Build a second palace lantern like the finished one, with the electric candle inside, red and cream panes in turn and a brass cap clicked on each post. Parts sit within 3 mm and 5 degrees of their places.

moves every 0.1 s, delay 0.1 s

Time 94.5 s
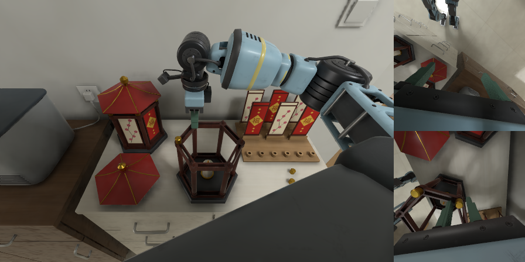C546 R500591347500600499499501600031e574547330 L428551258500600500408500461110e368521216 E477546

R500497500
R503488500500499500500
R509479499500498500500
R525483496500497500500
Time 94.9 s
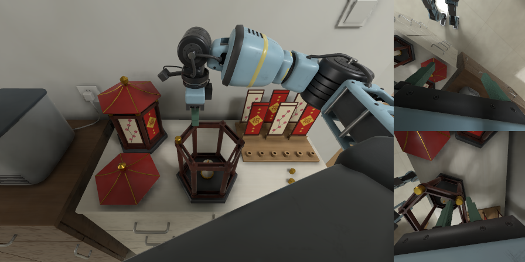C546 R501587347500600500498500600031e574546330 L428552258500600500408500461110e368521216 E477546

R542494493500496500500
R551502491500496500500
R551504491500497500500
R549507491500497500500
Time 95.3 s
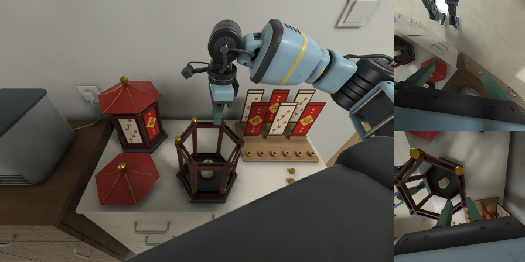C546 R519585345499600500493500600031e589545327 L428552258500600500408500461110e367521216 E477546

R548510490499496499500
R547514489499496499500e542500473
R545519488500496500503
R544523488500497500500
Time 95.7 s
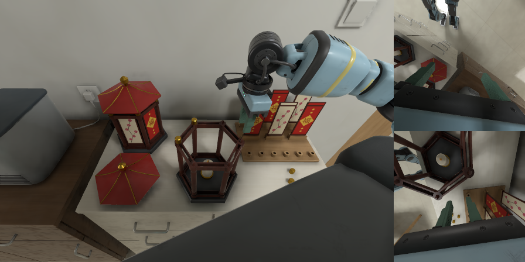C546 R540590341500600500487500599032e609546317 L428552258500600500408500461110e367521216 E477546

R542527487499497499500
R539529487500497500500
R538532487500497500500
R536533486500497500500
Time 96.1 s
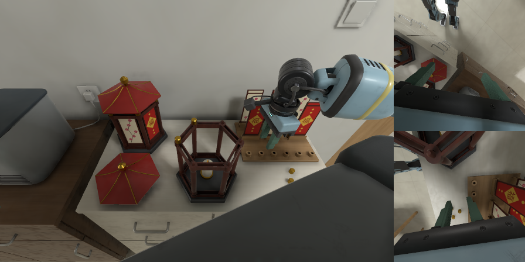C546 R558602335500600500483500598034e625547302 L428552258500600500408500461110e367521216 E477546

R534534486500497500500
R533535486500497499500
R534535486500496499500
R534534486500496500500
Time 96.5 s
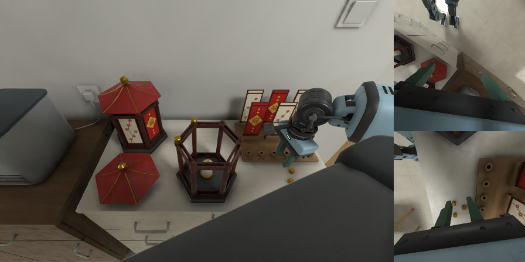C546 R573618329501600500477500597034e635545289 L428552258500600500408500461110e367521216 E477546

R533534487500497500500
R524531490500498500500
R513526494500498500500
R505516498
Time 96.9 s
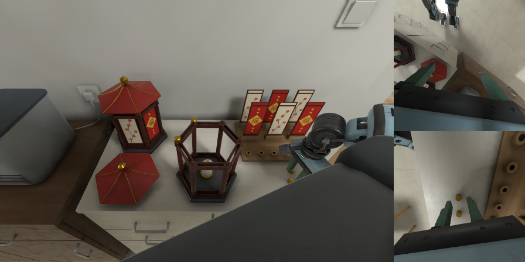C546 R585632324500600500473500596034e638543281 L428552258500600500408500461110e367521216 E477546

hold
R500501500
hold
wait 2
R499507500500501500500
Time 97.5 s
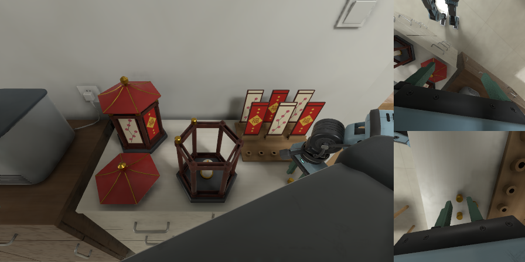C546 R586635324501600500472500596034e638543281 L428552258500600500408500461110e367521216 E477546

R499514500
R500514500
R500509500
R500505500
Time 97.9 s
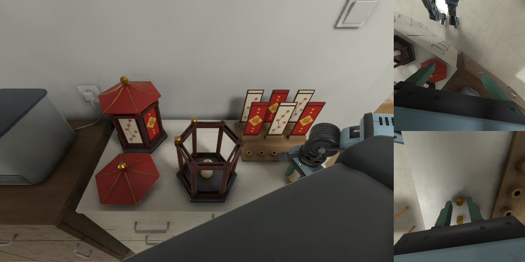C546 R586639324501600500473500596034e638545283 L428552258500600500408500461110e367521216 E477546

hold
R500500500
R500500500500500500465
hold
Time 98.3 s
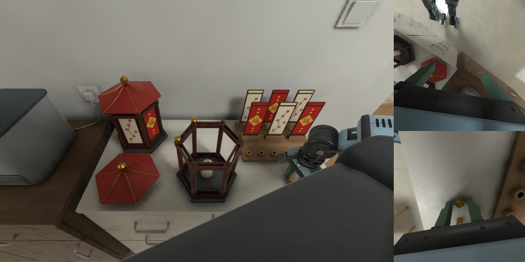C546 R586640324501600500473500596034e637545284 L428552258500600500408500461110e367521216 E477546

hold
hold
R500497500
R500486500
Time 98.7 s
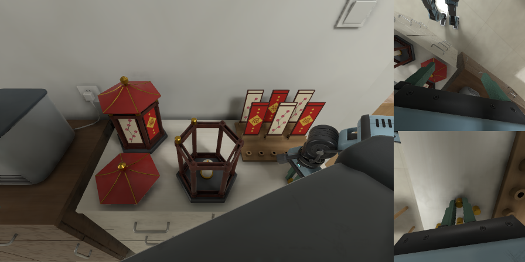C546 R586640324501600500473500596016e637545284 L428552258500600500408500461110e367521216 E477546

R500472500
R499459500
R497452499e505493485
R492450499e505496487
